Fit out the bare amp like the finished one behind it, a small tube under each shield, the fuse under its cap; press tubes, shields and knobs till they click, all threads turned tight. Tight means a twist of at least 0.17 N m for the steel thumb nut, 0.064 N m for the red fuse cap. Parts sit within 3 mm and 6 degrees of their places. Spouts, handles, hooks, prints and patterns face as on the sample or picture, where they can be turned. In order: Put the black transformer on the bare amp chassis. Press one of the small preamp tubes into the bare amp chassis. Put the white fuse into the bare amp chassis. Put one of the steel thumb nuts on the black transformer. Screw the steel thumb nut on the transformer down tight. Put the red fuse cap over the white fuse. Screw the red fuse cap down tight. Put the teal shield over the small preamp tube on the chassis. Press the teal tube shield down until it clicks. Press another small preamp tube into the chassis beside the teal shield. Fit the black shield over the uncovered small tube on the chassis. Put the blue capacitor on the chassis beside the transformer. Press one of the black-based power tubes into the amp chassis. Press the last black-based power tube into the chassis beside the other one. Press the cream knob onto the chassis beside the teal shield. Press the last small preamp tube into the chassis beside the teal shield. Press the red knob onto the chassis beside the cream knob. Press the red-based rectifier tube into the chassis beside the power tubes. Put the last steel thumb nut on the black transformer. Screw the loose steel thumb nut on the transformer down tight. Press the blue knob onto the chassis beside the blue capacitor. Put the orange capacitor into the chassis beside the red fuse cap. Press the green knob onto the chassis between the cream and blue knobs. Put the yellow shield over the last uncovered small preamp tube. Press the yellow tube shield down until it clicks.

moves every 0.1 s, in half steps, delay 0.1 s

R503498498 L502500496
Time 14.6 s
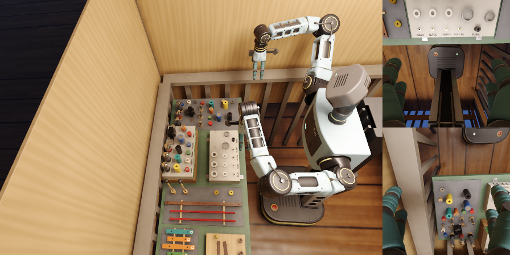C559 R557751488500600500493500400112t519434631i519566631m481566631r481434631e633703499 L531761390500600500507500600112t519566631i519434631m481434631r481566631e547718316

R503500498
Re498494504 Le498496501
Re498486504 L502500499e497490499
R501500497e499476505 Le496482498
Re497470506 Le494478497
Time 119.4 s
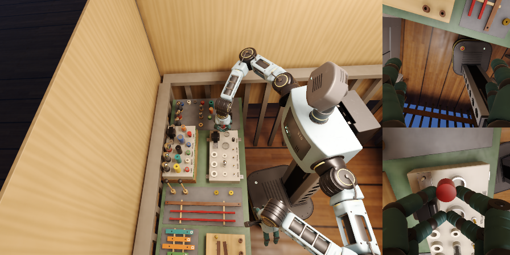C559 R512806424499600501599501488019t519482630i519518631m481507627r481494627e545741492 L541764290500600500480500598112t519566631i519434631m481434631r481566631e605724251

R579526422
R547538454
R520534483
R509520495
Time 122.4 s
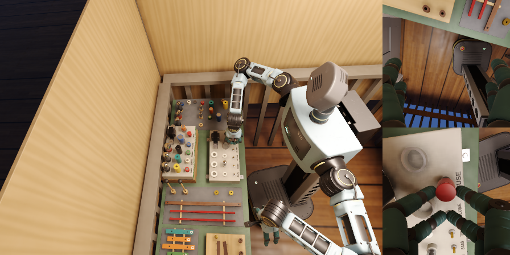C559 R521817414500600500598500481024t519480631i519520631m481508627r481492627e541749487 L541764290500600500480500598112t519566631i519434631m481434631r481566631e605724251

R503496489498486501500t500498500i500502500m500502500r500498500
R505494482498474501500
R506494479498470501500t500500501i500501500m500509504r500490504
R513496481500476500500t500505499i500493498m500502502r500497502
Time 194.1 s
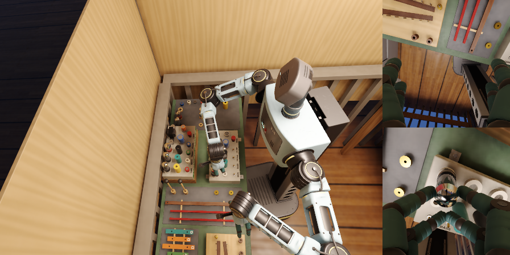C559 R496808369500600500466500594027t519479630i519522631m481507626r481493626e492753445 L516765298500600500479500598112t519566631i519434631m481434631r481566631e580723259

Rt500493500i500507500m500514503r500487503
R501490504t500492501i500505500m500516504r500485504
R501474504t500496501i500502501m500514504r500486504
R500452506i500501501m500511503r500489503
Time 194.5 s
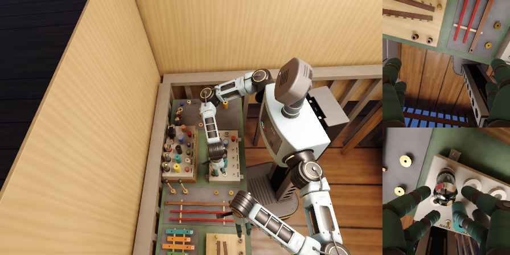C559 R495806369500600500466500594040t519471631i519528631m481521629r481479629e492753445 L516764298500600500480500598112t519566631i519434631m481434631r481566631e581723259

R490426522
R476410545
R457424573500502500500r500498500
R442450599500504500500
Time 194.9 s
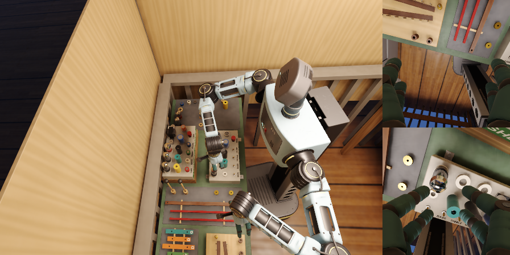C559 R492794374500600500466500594040t519472631i519528631m481527631r481473631e490747451 L517765298500600500480500598112t519566631i519434631m481434631r481566631e581723259

R428478622500506500500m500501500r500499500
R418494638500506500500
R414504645500506500500
R414508649502506499500
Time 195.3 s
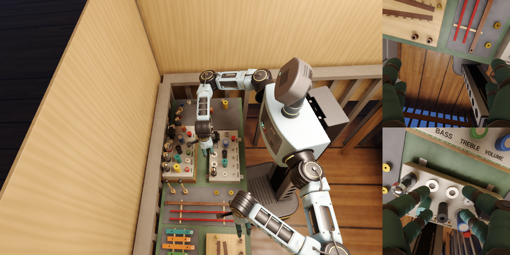C559 R479791395500600499470501595040t519472631i519528631m481528631r481473631e494744470 L516764298500600500480500598112t519566631i519434631m481434631r481566631e581723259

R414510649502506499500
R414510649502506501500
R411508648501506502500
R411508648501506502500
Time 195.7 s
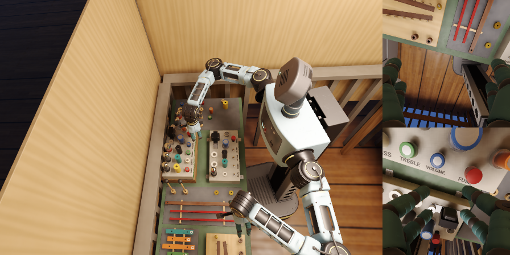C559 R465793419501600499473501596040t519472631i519528631m481528631r481472631e503740486 L516764298500600500479500598112t519566631i519434631m481434631r481566631e581723259

R411508648501508502500
R413510648
R418514642502506501500
R424522629502506501500
